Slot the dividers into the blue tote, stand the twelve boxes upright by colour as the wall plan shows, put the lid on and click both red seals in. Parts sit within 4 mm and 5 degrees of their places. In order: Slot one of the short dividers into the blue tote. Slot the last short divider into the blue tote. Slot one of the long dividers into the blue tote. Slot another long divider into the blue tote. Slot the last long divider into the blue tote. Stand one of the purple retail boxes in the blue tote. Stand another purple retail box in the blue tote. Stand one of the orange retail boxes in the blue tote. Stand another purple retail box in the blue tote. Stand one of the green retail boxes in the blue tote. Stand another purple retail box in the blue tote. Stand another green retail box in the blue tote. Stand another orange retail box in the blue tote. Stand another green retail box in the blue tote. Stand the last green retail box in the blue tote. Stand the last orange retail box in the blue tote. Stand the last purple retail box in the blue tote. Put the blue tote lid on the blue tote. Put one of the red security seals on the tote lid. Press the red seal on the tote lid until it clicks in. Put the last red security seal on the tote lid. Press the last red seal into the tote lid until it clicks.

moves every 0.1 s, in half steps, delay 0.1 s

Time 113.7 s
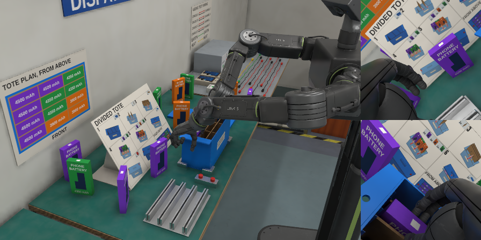C528 R522672549502600499408503540023t513519605i520555605m505555605r492536547l482533544e576593600 L505657496501600499588499453046t513490604i520431605m505431605r491466556l482468549e577590439

R502460501t500496500r500499505l500500503 L429516601500512502500e429518607
R505450503t500499500m500504500l500500503 L430518603500512502500e436528612
R506436515r500500502 L431518601500512502500
R508430535r500500502l500500502 L434516596500510502500
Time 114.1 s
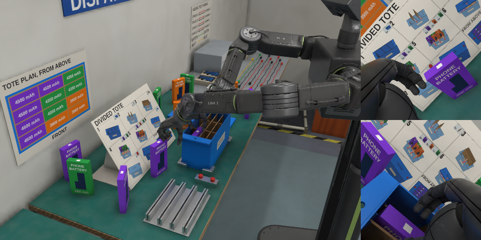C528 R522666549502600499408502539036t512514605i520563605m505563605r492534552l482533548e577588602 L493660512501600500585499447047t513491604i520431605m505431605r491466556l482468549e566593456

R513440573 L443514581500508502500
R518460609r500500502e530466592 L456512566501506504500
R522478635500500502500l501500501e540474610 L473506543501504504500
R524488644r500500502e550478614
